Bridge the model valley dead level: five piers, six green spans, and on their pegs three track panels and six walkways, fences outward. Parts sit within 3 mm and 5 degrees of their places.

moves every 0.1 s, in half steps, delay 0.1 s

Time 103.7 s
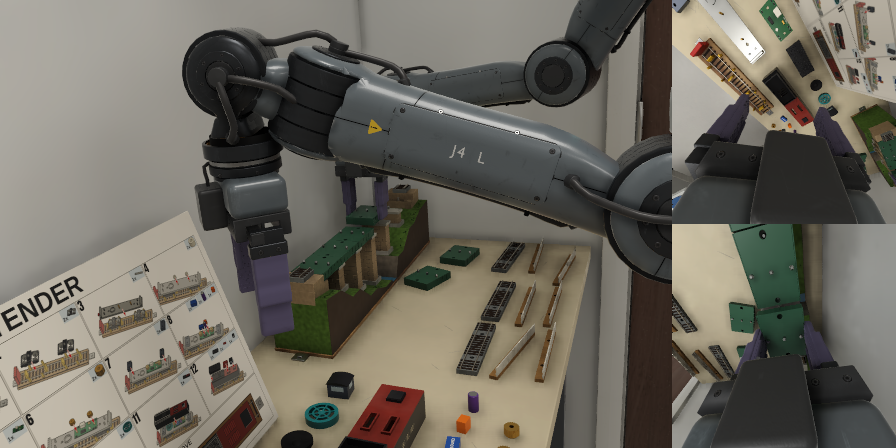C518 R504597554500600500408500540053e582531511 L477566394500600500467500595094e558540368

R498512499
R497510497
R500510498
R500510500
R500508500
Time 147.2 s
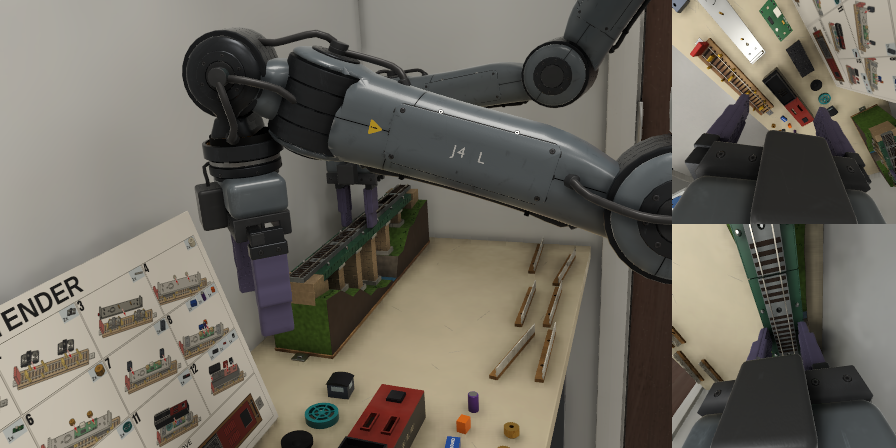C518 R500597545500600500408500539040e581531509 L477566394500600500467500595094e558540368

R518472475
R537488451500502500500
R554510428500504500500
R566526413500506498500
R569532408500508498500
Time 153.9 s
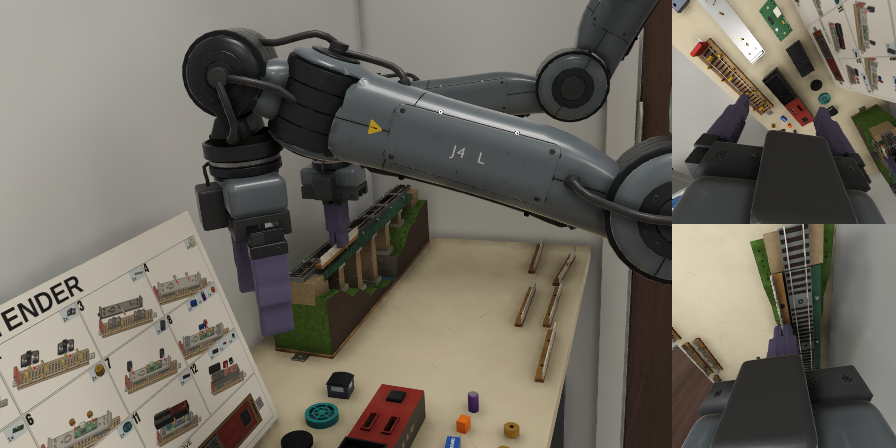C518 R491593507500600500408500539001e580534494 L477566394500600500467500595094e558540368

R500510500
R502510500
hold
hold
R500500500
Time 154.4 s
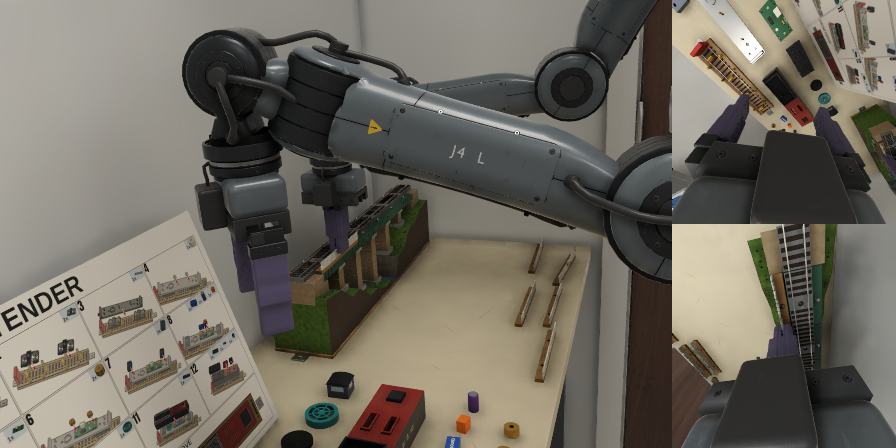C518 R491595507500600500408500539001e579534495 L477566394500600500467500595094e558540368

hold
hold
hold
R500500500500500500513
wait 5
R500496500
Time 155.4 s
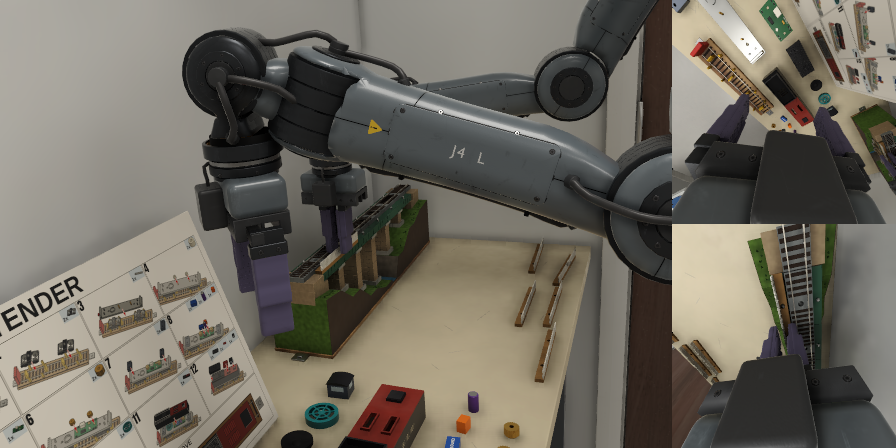C518 R491595507500600500408500539014e579534495 L477566394500600500467500595094e558540368

R500488500
R507480496500504500510
R520478491500514500500
R537484482500526500500
R551500474500542500500
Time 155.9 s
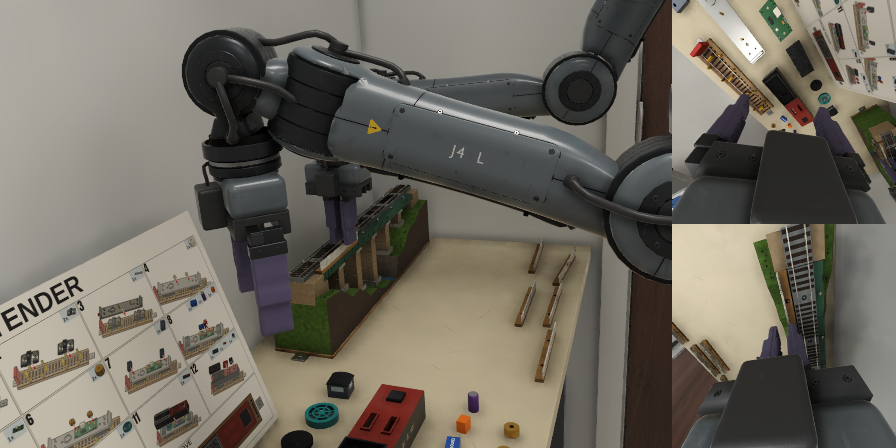C518 R494591506500600500411499546014e582535493 L477566394500600500467500595094e558540368

R560516470500556498500
R560522470500564498500
R557520471500568500500
R555520471500568500500
R553520474500568500500
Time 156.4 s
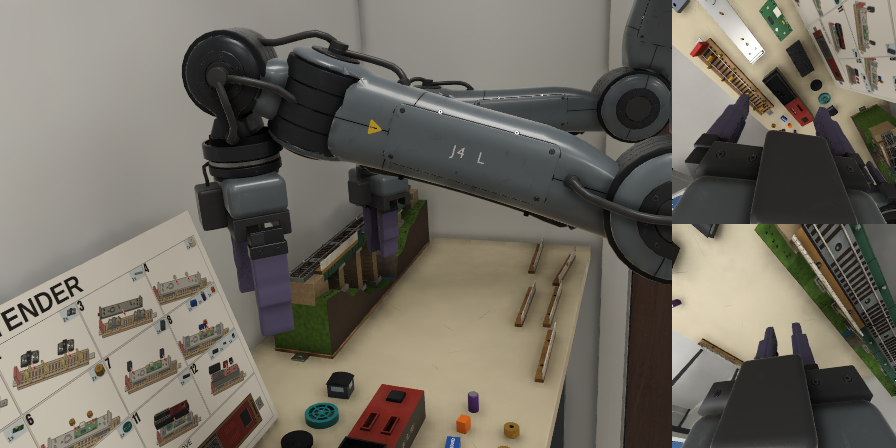C518 R510595498500600500451500587024e598542487 L477566394500600500467500595094e558540368

R549520475500568500500
R547518475500568500500
R548518477500568500500
R546518478500568500500
R546518478500568500500
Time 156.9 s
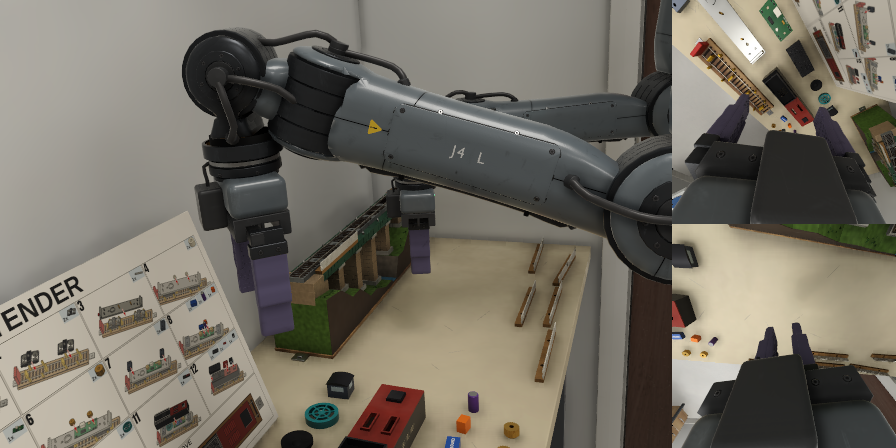C518 R524600491500600500515500599024e613544487 L477566394500600500467500595094e558540368

R545518476498568500500
R545518476498568500500
R546518478500568498500
R546516478500568500500
R547518475500568500500
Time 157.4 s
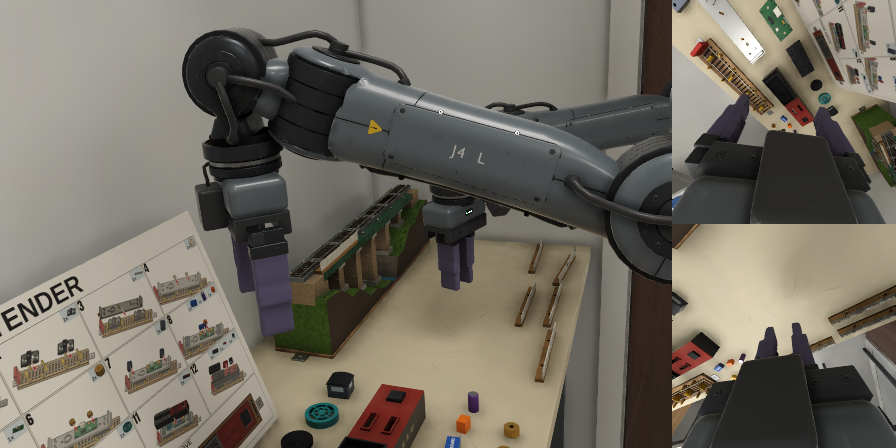C518 R535604485500600500569500573024e624544487 L477566394500600500467500595094e558540368

R551518474500568500500
R549518475500568500500
R553520474500568498500
R557522471500566500500
R560524470500566500500
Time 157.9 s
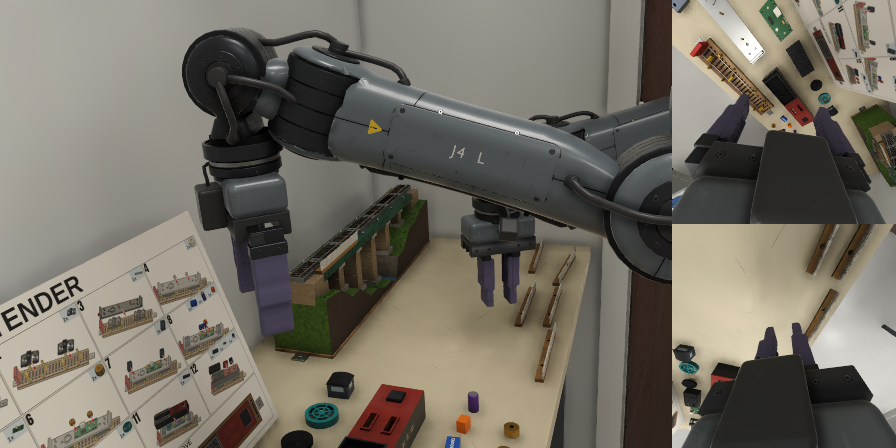C518 R551610477500600500600500508024e634543486 L477566394500600500467500595094e558540368

R562526469500560500500
R555530471500548500500
R543532476500534500500
R526528487502518500500
R509520496502508500500
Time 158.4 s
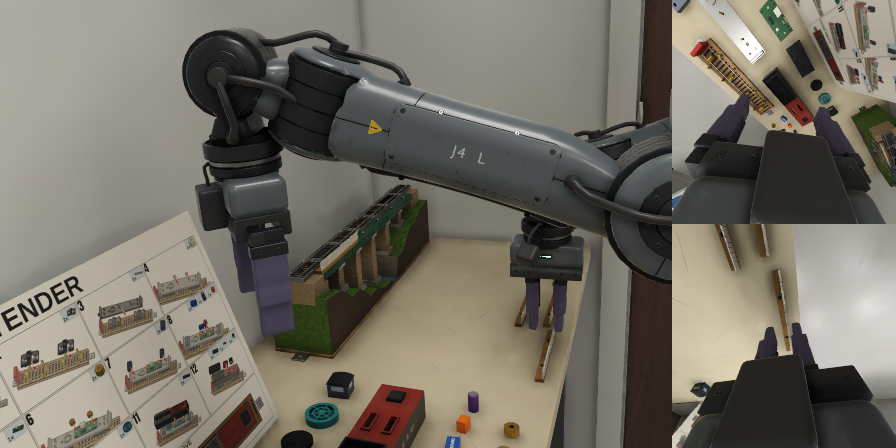C518 R566618470500600500593500463024e646539472 L477566394500600500467500595094e558540368

R502510501
R500502500
hold
hold
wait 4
R499502502
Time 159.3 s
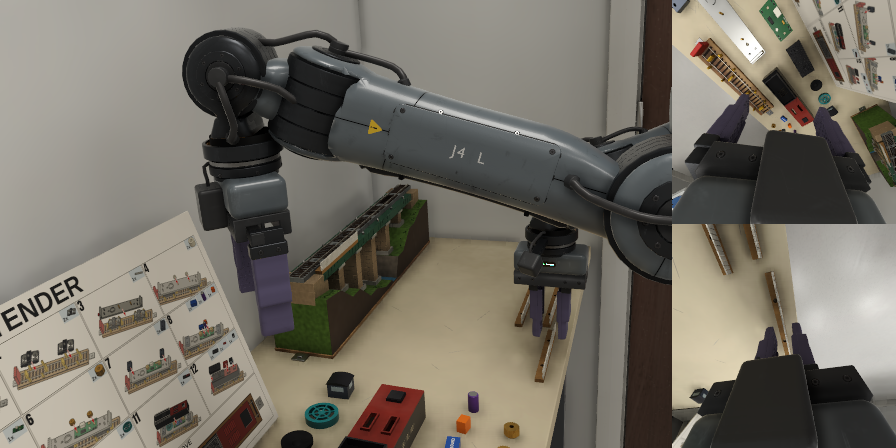C518 R566620469500600500592500461024e646539468 L477566394500600500467500595094e558540368

R499506502
R500512500
R502518500
R500522502
R500520500
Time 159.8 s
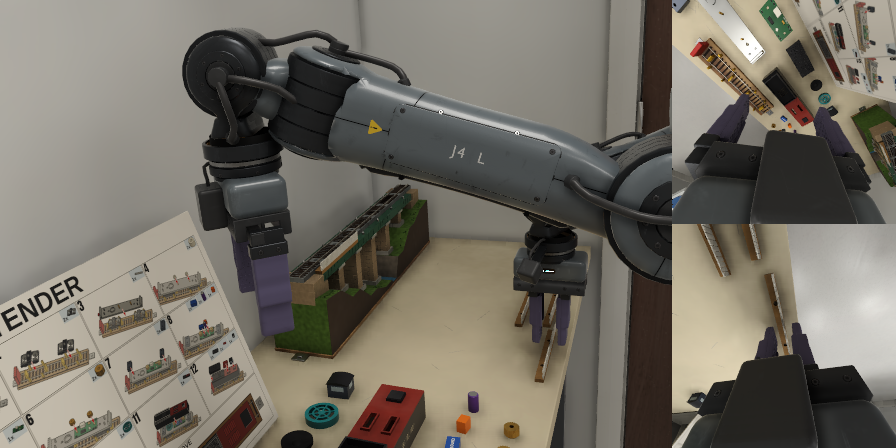C518 R566623470500600500592500461024e646538466 L477566394500600500467500595094e558540368

R500514500
R500508500500498500476
R500504500
R500502500500500500500
hold
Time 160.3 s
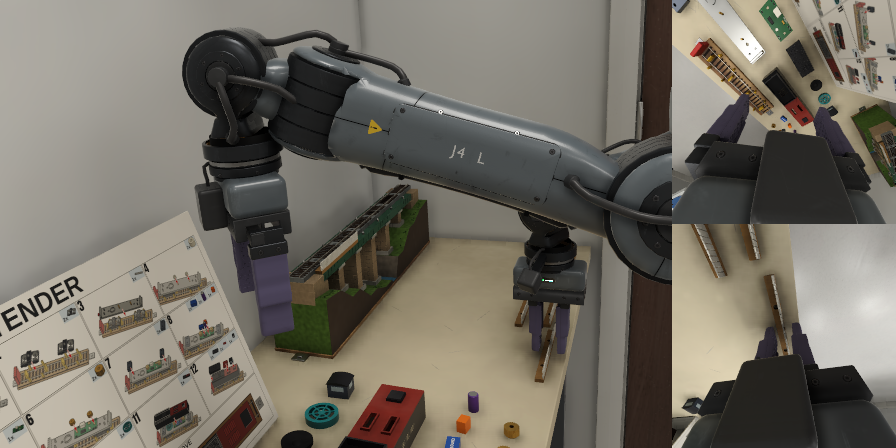C518 R566626470500600500592500462018e645538463 L477566394500600500467500595094e558540368

hold
hold
R500498500
R499488502
R493476504
R472462513
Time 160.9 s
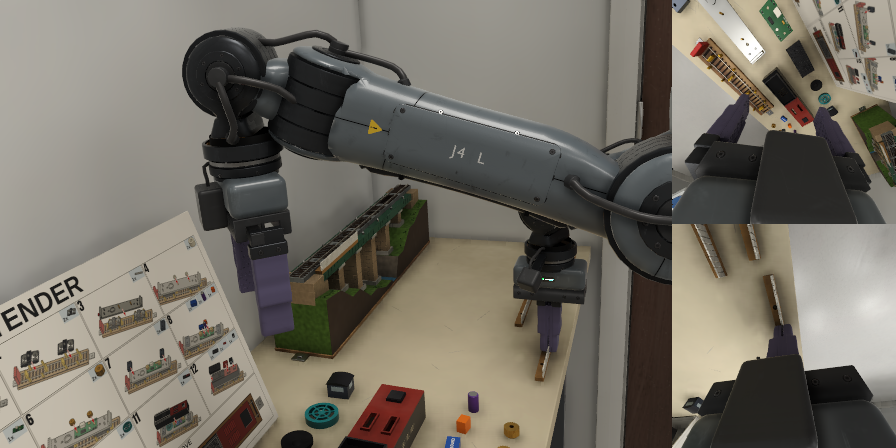C518 R566625470500600500592500462001e645538464 L477566394500600500467500595094e558540368

R450454523
R423452538
R409454546500492500500
R417462540500468500500
R436470531500442498500
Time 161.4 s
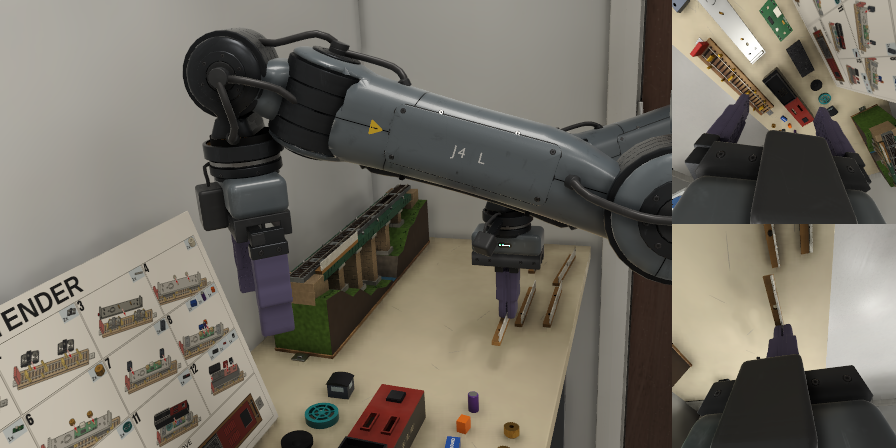C518 R550613478499600501593501464001e632543479 L477566394500600500467500595094e558540368

R449476526500430498500
R453478525498430500500
R458480521498430500500
R461482518500430500500
R463484518500428500500
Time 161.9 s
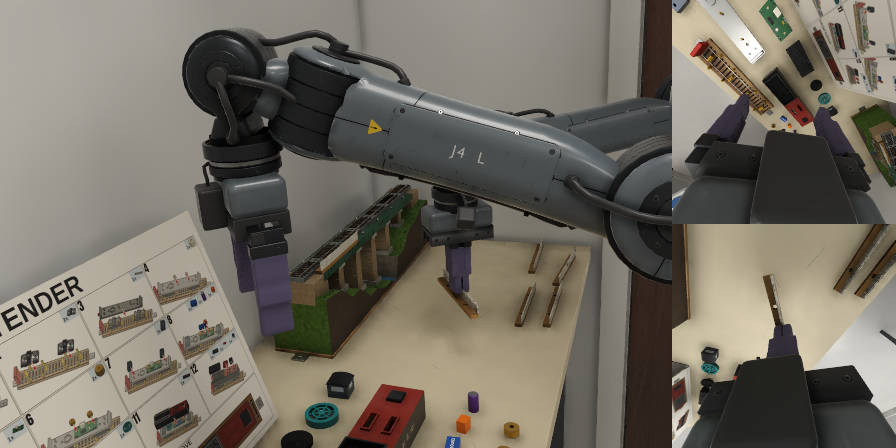C518 R535606485500600500597500526001e621545487 L477566394500600500467500595094e558540368

R465484517500428500500
R465484515500430502500
R465484517500430502500
R467484517500430500500
R467486517500430500500
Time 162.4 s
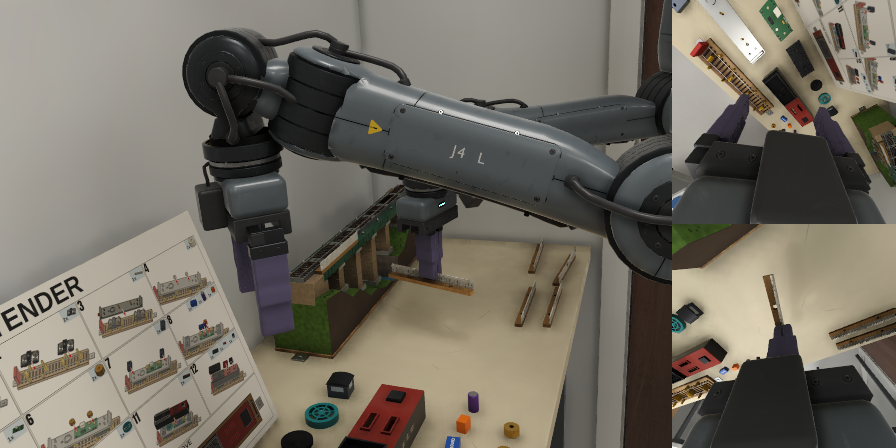C518 R525602490500600500558500582001e615544487 L477566394500600500467500595094e558540368

R465486517500430500500
R467484517500428500500
R465482517500428500500
R465484517500430500500
R463484518500430500500
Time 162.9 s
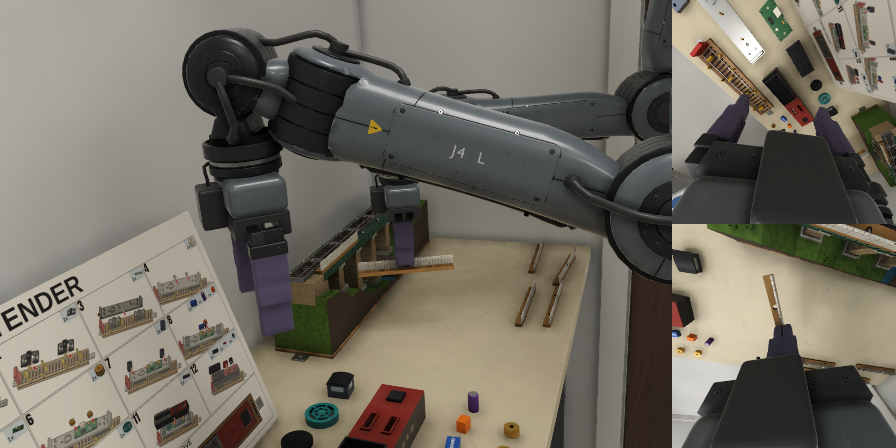C518 R516597495500600500492500600001e606543487 L477566394500600500467500595094e558540368

R463484518500430500500
R461482518500430500500
R457480519500428500500
R453478525500428500500
R445478529500434500500
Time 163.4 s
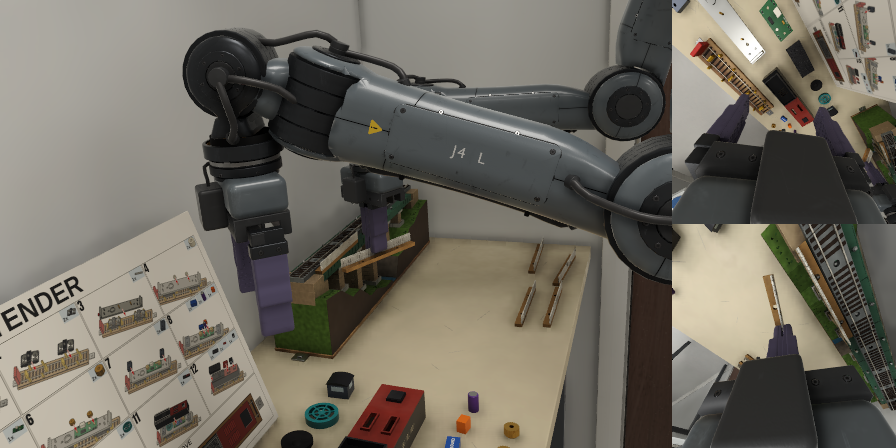C518 R505593500500600500430500572001e594541488 L477566394500600500467500595094e558540368

R427476535500454500500
R412476543500474500500
R412486543500488502500
R427502535
R458516521
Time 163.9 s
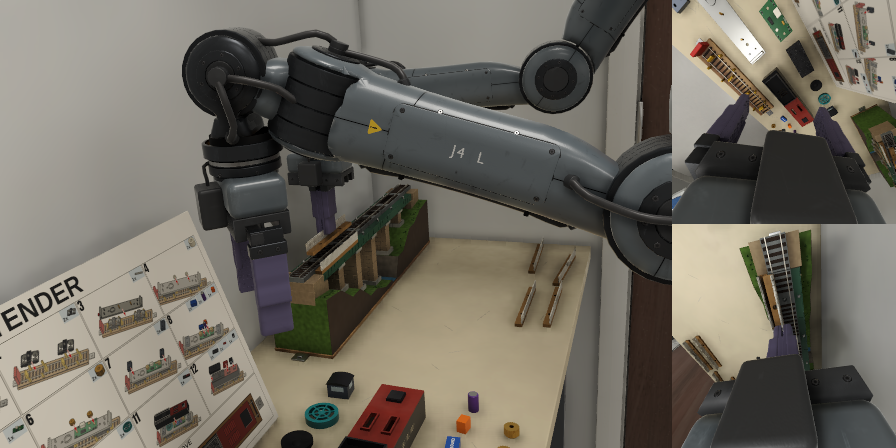C518 R484587510500600500408500540001e572529496 L477566394500600500467500595094e558540368

R484522510
R499516502
hold
hold
hold
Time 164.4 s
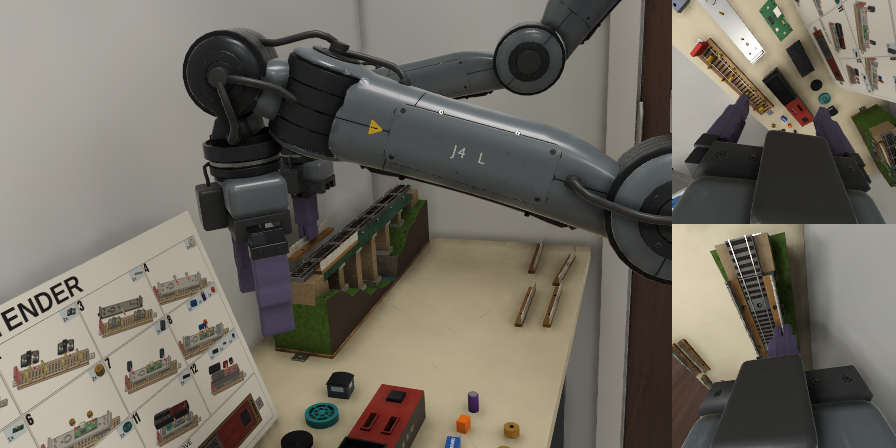C518 R479590513500600500408500540001e566524500 L477566394500600500467500595094e558540368

R500506498
R500510498
R500512500
R502514500
R502512500
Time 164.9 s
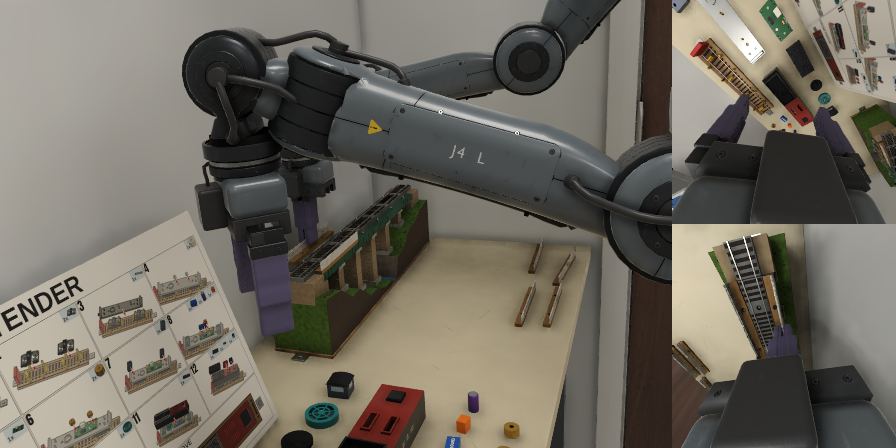C518 R478592513500600500408500540001e566524500 L477566394500600500467500595094e558540368

R502510500
R500510500
R501510498
hold
hold
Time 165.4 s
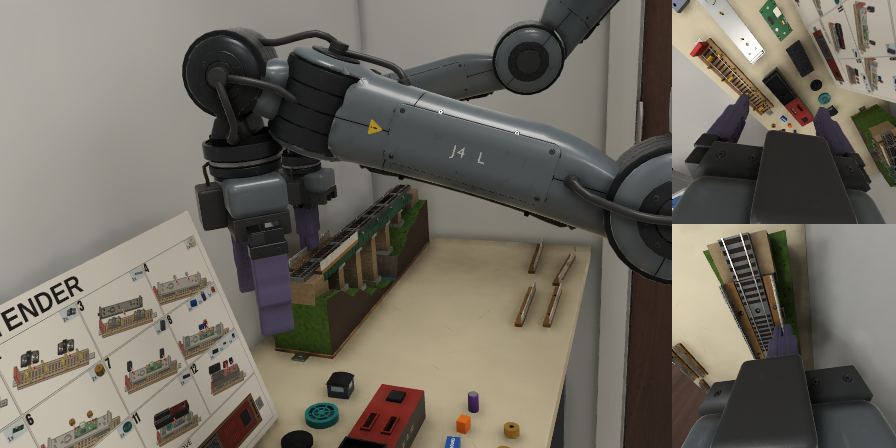C518 R479595513499600500408500540001e566524500 L477566394500600500467500595094e558540368

R502504500500500498513
hold
hold
hold
hold
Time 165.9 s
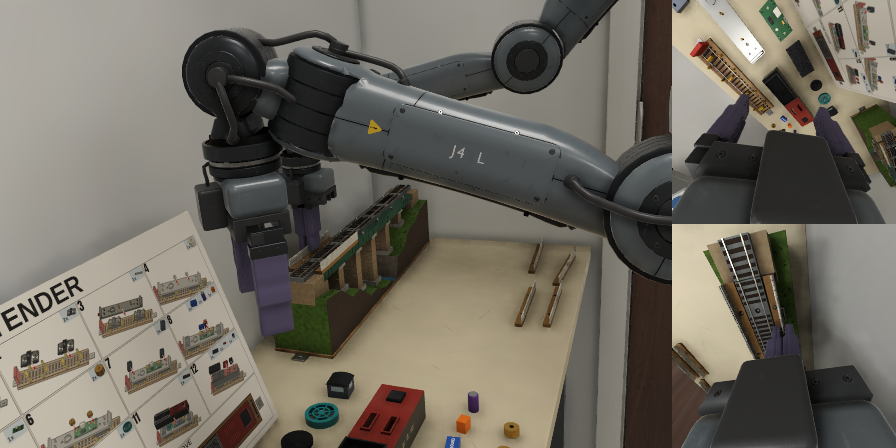C518 R479595513500600500408500540012e566523500 L477566394500600500467500595094e558540368

hold
R500500500
R500490500
R504478499500500500510
R520470497
R543470497
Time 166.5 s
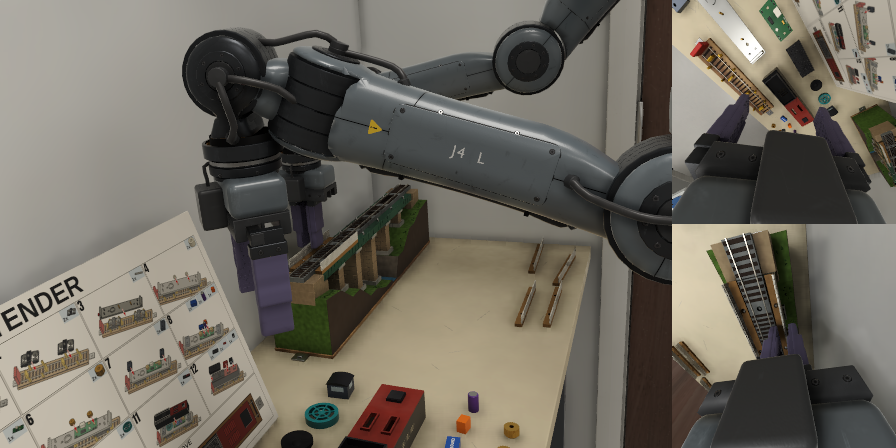C518 R479593513500600500408500540014e566524500 L477566394500600500467500595094e558540368

R576488499
R601508501
R617524499
R619532498
R617538497
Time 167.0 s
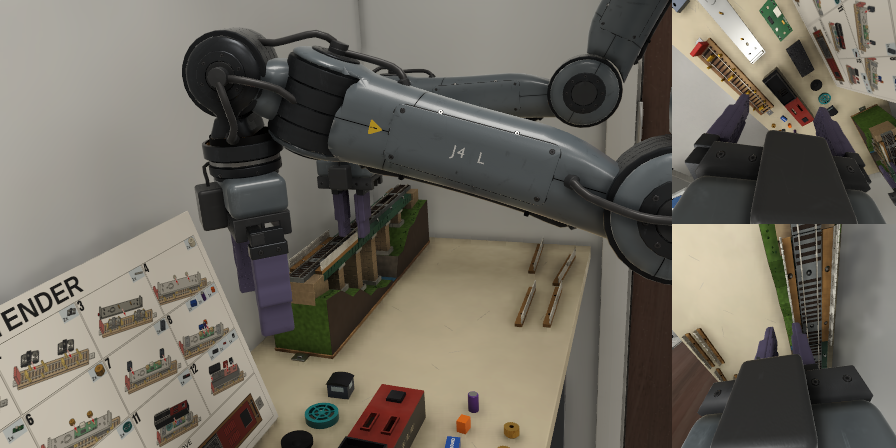C518 R501591512500600500408500540024e587538492 L477566394500600500467500595094e558540368

R617542497
R615542499
R615542499
R615542497500498500500
R613544498
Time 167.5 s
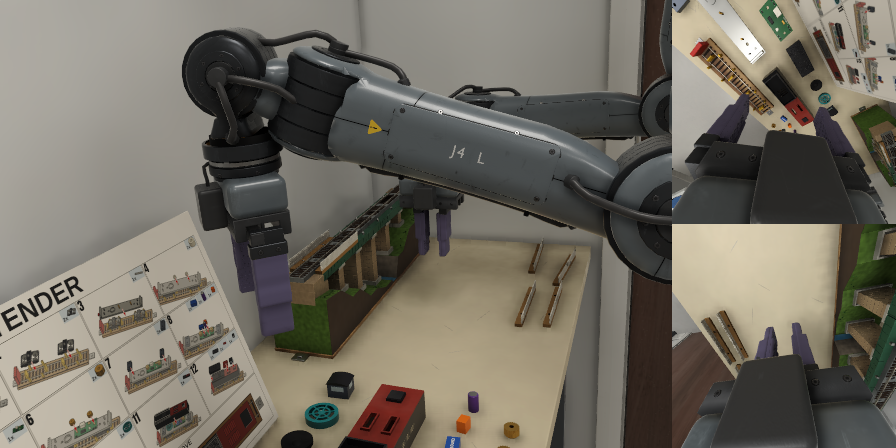C518 R534602512500600500408500540024e617544483 L477566394500600500467500595094e558540368

R614544500
R609542499
R592540497
R570538499
R539532500
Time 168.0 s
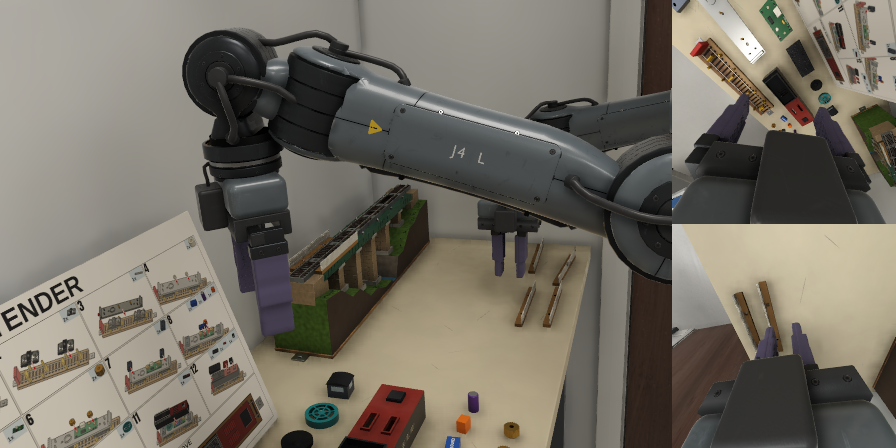C518 R564614511500600500408500539024e643541481 L477566394500600500467500595094e558540368

R516526500
R504514499
hold
hold
hold
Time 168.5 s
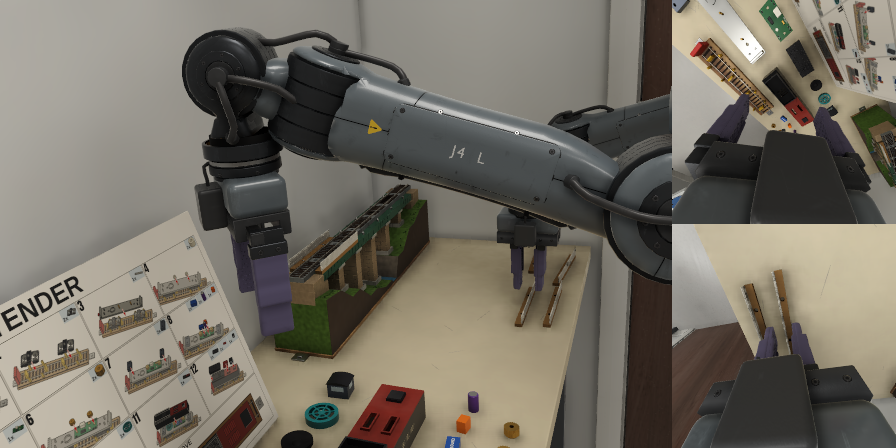C518 R569620511500600500408500539024e649539484 L477566394500600500467500595094e558540368

R498504500
R498508500
R498512500
R500518500
R500520500
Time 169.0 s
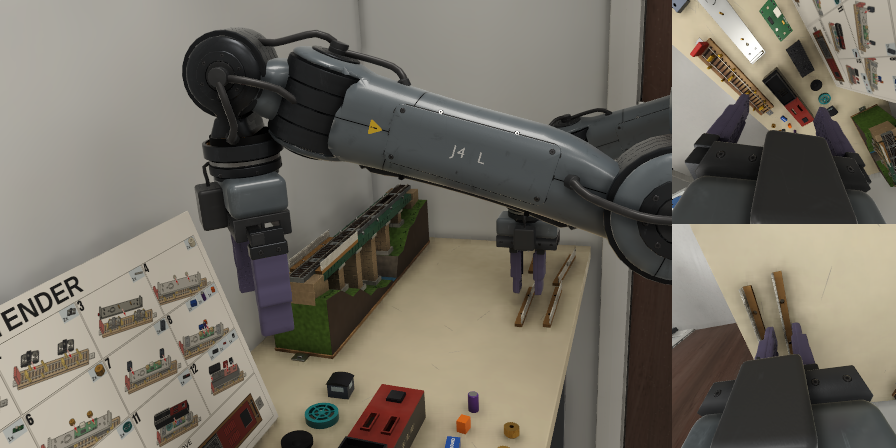C518 R569622511500600500408500539024e649540486 L477566394500600500467500595094e558540368

R500520500
R500516500
R500508502500502500476
R500504500
R498502499500500500500
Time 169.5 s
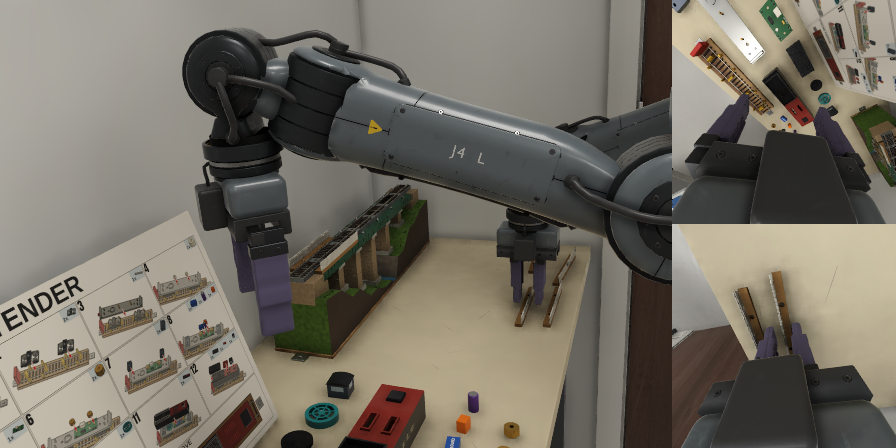C518 R569626511500600500408500540024e648540489 L477566394500600500467500595094e558540368

hold
R500498500
hold
hold
R500490500
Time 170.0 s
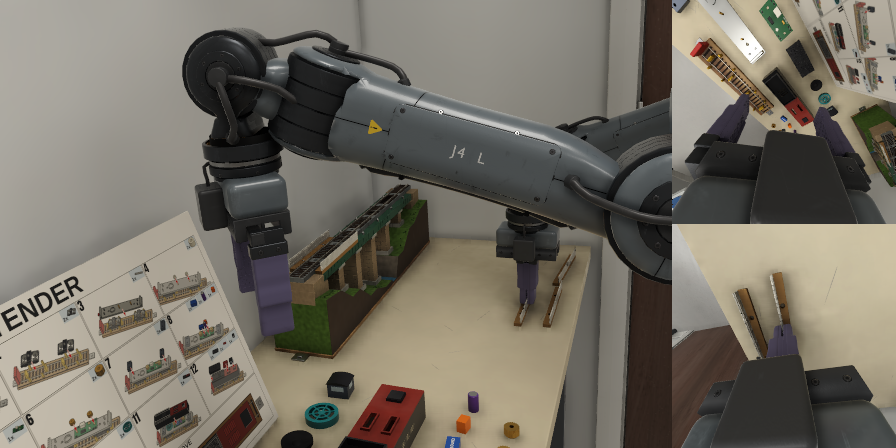C518 R569626511500600500408500540001e648540489 L477566394500600500467500595094e558540368

R496478501
R480466509
R460454521
R436448531
R419448539
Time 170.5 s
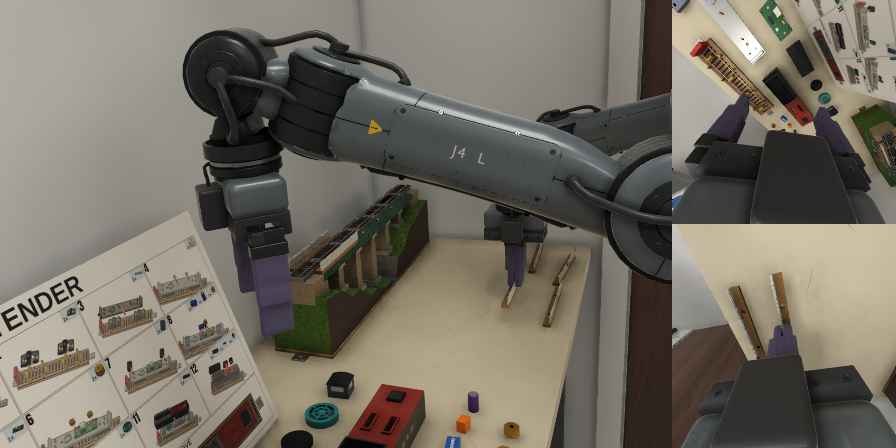C518 R563617514500600500408500540001e644541484 L477566394500600500467500595094e558540368

R411448546
R409448546
R409446546
R409446546
R407448547
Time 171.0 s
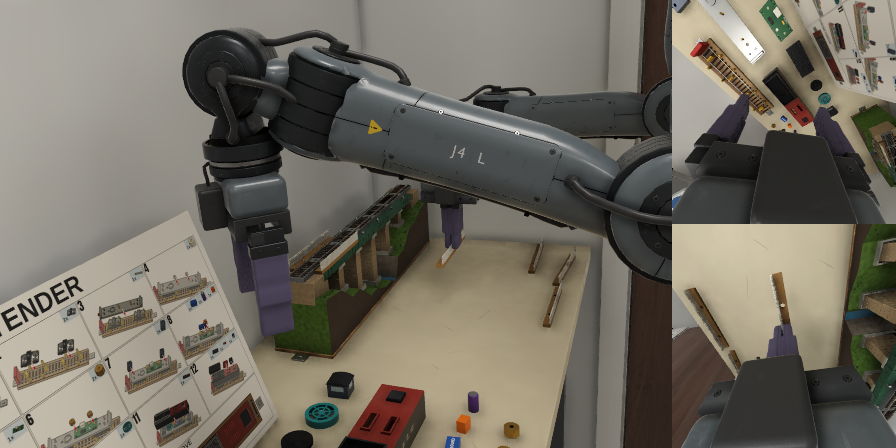C518 R538602526500600500408500540001e616545484 L477566394500600500467500595094e558540368

R407448547502498500500
R411448546
R414452545
R427464537
R442478530
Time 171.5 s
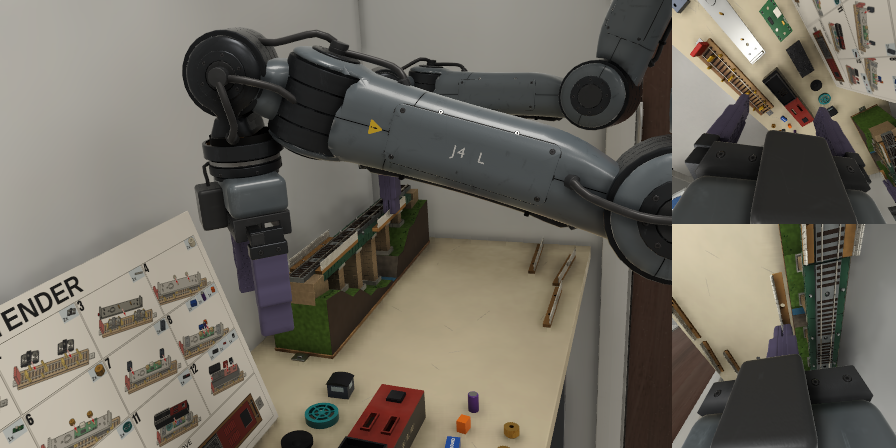C518 R513589539501600500408500539001e591539497 L477566394500600500467500595094e558540368

R465498517
R486512508
hold
R500504500
hold
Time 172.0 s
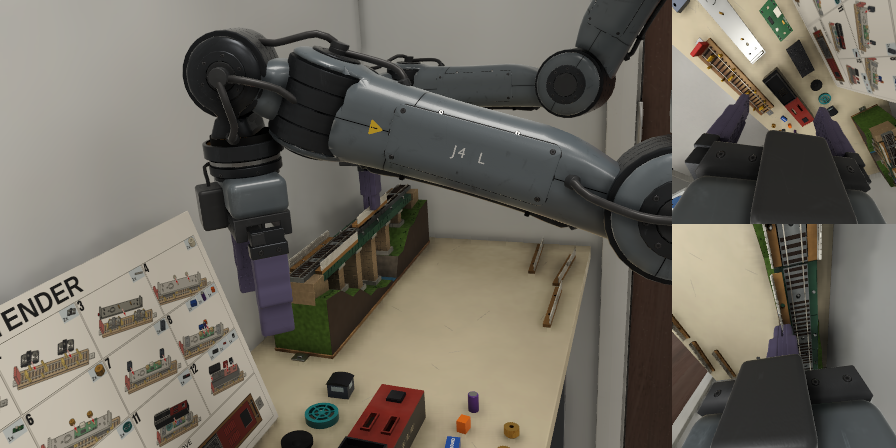C518 R506589543500600500408500539001e584535504 L477566394500600500467500595094e558540368

hold
R500504498
R500508498
R501512498
R501514498
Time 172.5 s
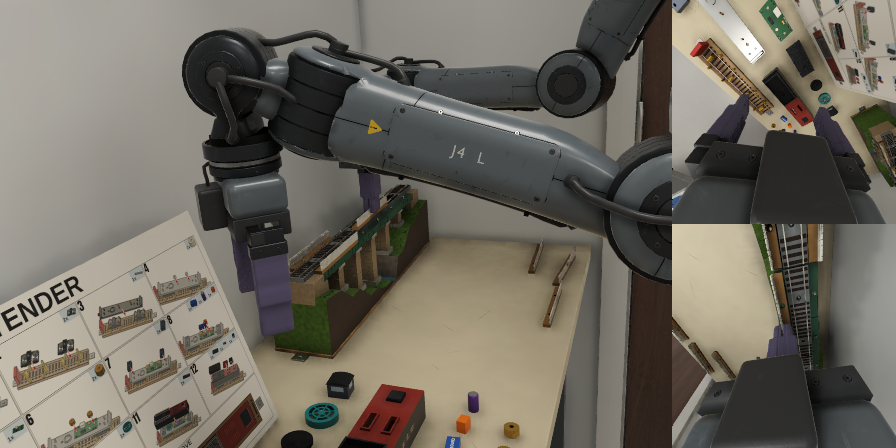C518 R506590542500600500408500539001e585535504 L477566394500600500467500595094e558540368

R500516500
R498514500
R498512500
R498510500
R500510500
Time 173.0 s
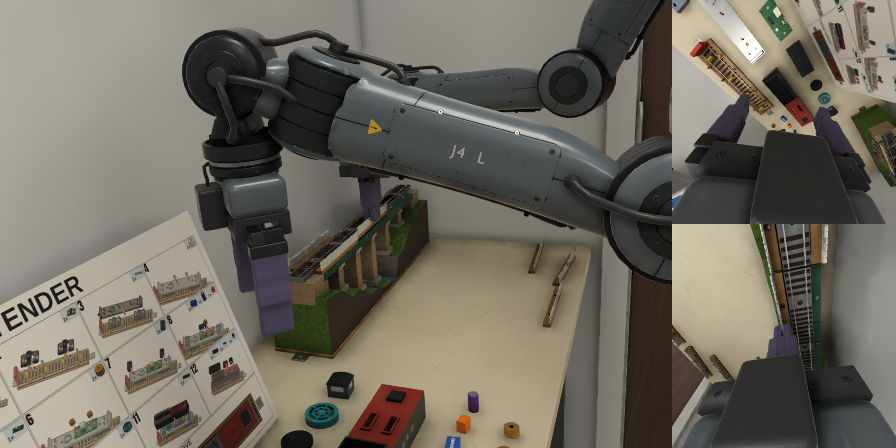C518 R506594542500600500408500539001e585535505 L477566394500600500467500595094e558540368

R500508500
hold
hold
R500502500500500500513
hold
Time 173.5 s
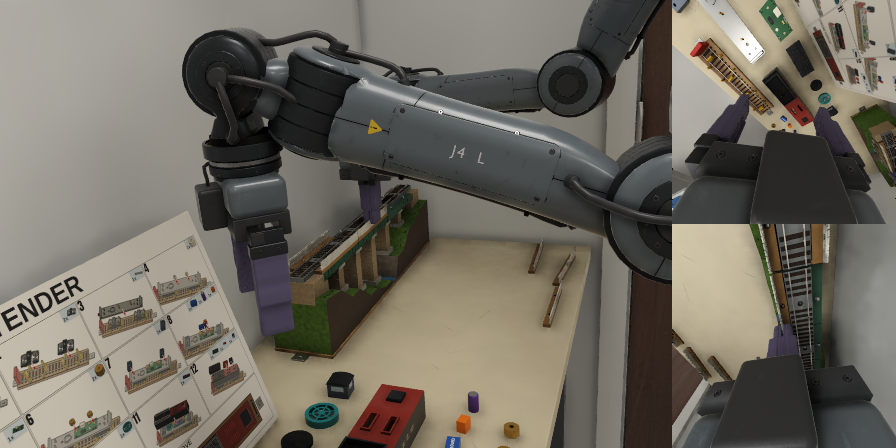C518 R506595542500600500408500539001e585535506 L477566394500600500467500595094e558540368

hold
hold
R500498500
R500488500
R504478499500500500510
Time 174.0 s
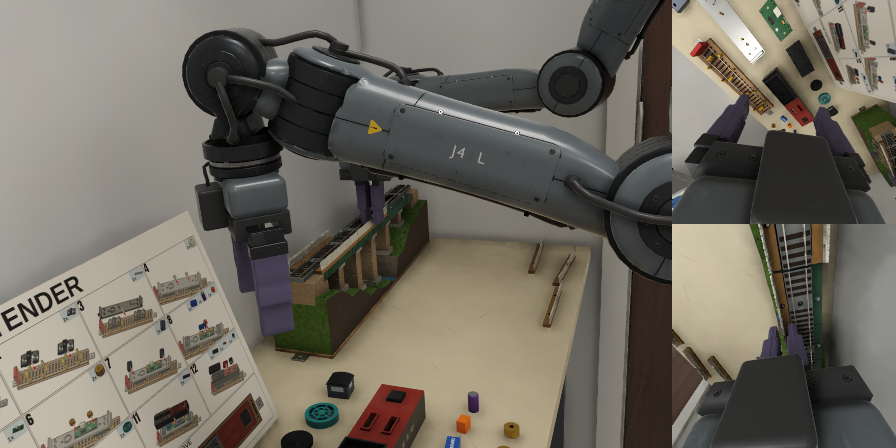C518 R506595542500600500408500539014e585535506 L477566394500600500467500595094e558540368

R518476499
R542480502
R571498504500502500500
R594520505500504500500
R611532505
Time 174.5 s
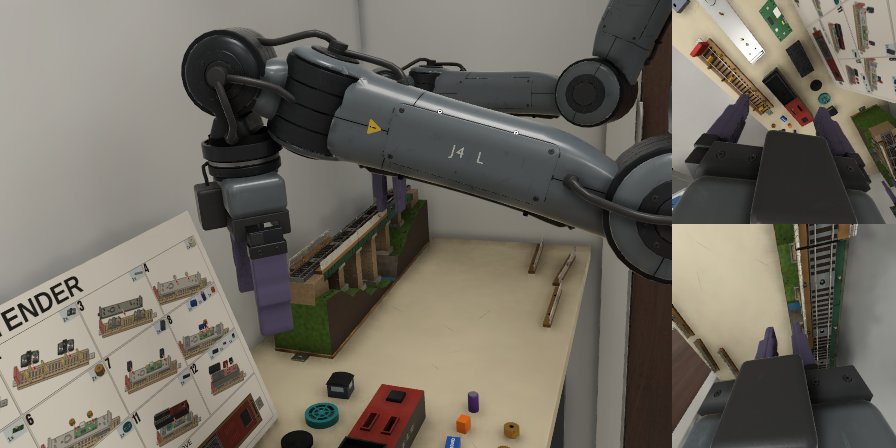C518 R518591543500600500408499540024e591538499 L477566394500600500467500595094e558540368

R615536505500504498500
R615538505500504498500
R617536507500504500500
R617536507500506500500
R617536505500506500500
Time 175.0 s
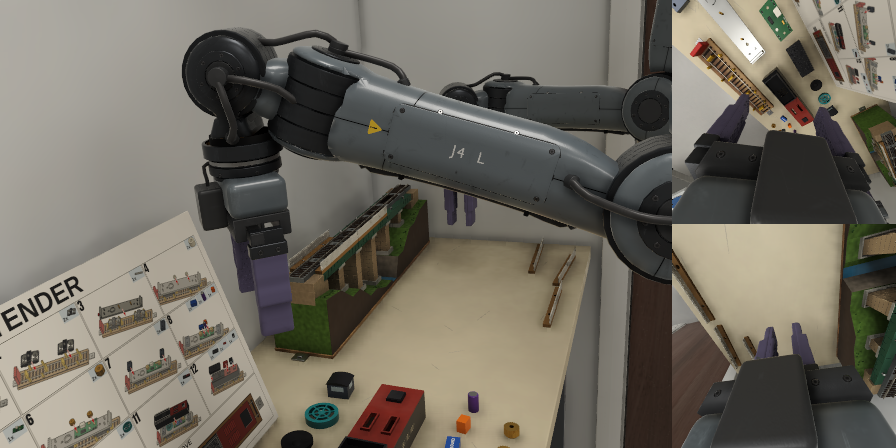C518 R550601544500600500410500544024e611544487 L477566394500600500467500595094e558540368

R615536505500504500500
R615538505500504498500
R615536505500504498500
R611536505500504500500e554492468
R594536505
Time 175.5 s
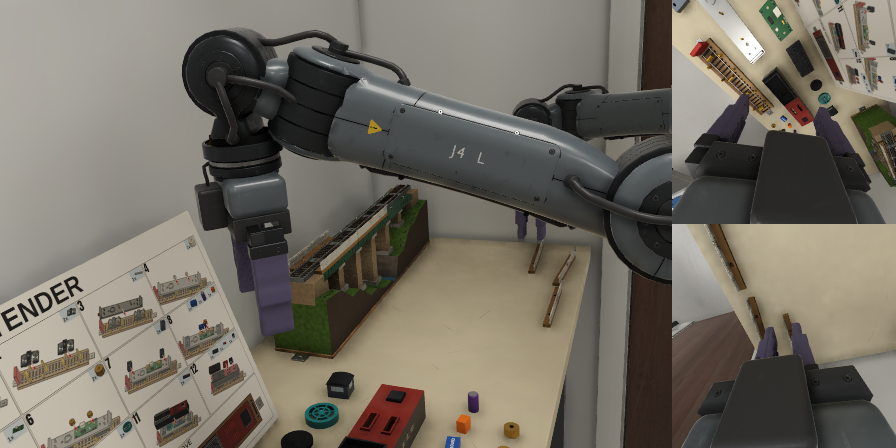C518 R583611545500600500412500547024e628544477 L477566394500600500467500595094e558540368

R571534504
R540530504
R519524501500502500500
R506514500
hold
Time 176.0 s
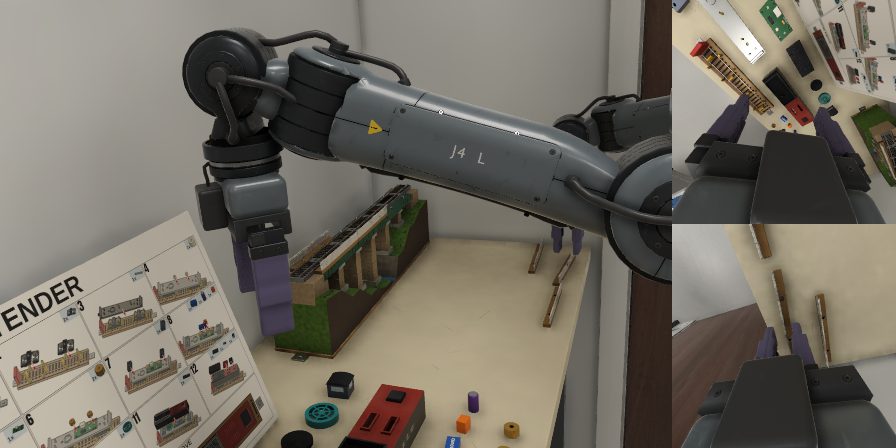C518 R596620546500600500413500549024e638542475 L477566394500600500467500595094e558540368

hold
hold
R500502498
R500506498
R500512498
R498518499
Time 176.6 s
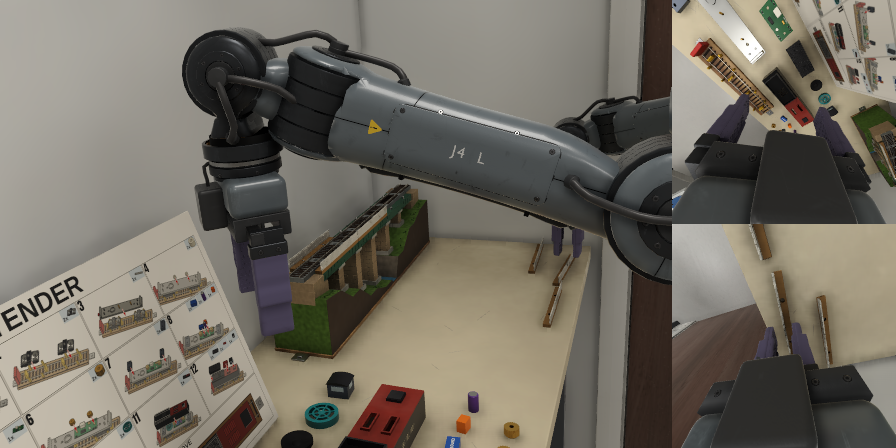C518 R596621546500600500413500549024e639542476 L477566394500600500467500595094e558540368

R498522500
R500520500
R502514500
R500508500500500500476
R500504500
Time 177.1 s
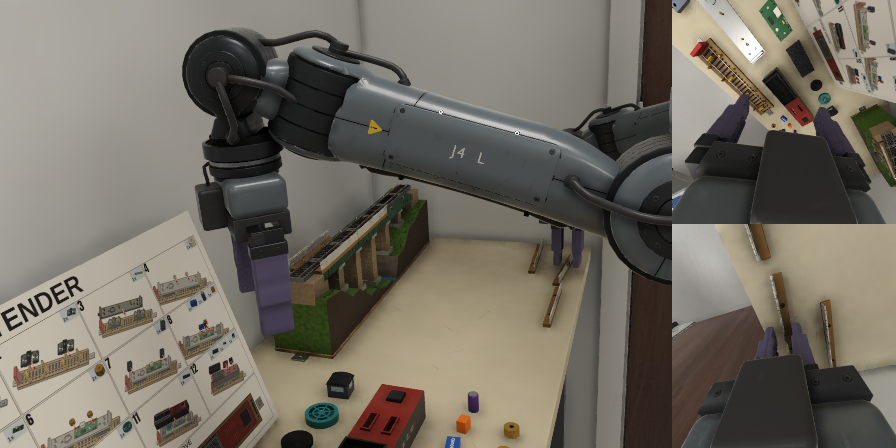C518 R596626546500600500413500549024e643541479 L477566394500600500467500595094e558540368

hold
hold
hold
hold
R500498500
R498490500
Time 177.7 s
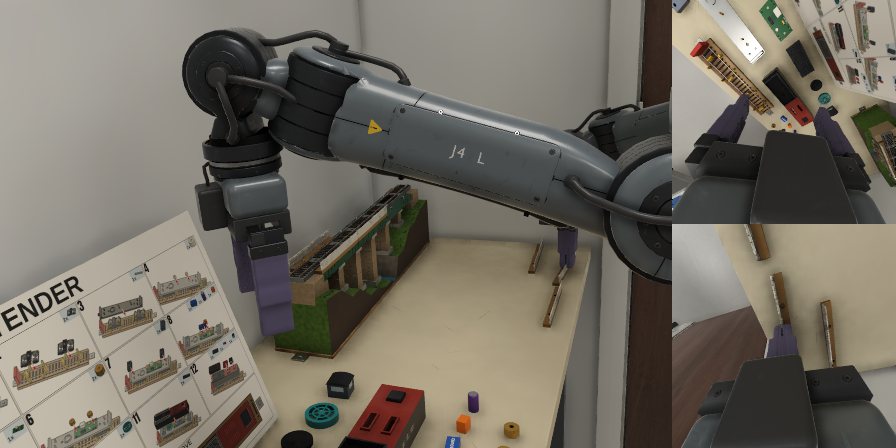C518 R596626546500600500413500549001e643541479 L477566394500600500467500595094e558540368

R494480501
R479468507500498500500
R461458516
R435454527
R418454534500498500500
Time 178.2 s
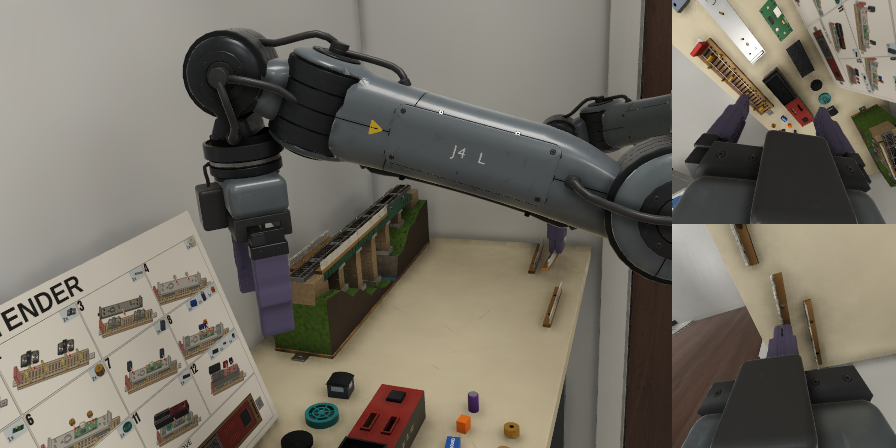C518 R590618548500600500412500548001e637543478 L477566394500600500467500595094e558540368

R409454538500496500500
R405454539500496498500
R403454541500496498500
R403454541500496500500
R405454539500494500500
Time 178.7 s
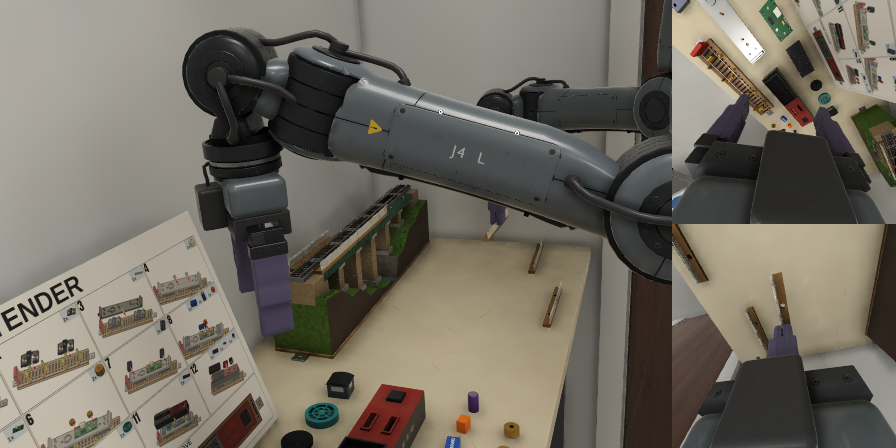C518 R564605559500600500411500545001e616544489 L477566394500600500467500595094e558540368

R407454539500494500500
R405454539
R405456539502496501500
R407456539
R412458537500496500500
